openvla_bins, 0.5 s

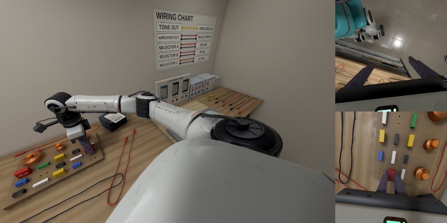R -374 182 538, 0 82 57, -60 -46 66, 19. L -324 346 -123, 0 82 57, -44 51 -74, 128. Base. Head -64 35. Camera 1357, 0 -82 -57

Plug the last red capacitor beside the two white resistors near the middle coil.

128 139 135 128 128 128 0 128 128 128 128 128 128 255 128 128 128 128 128
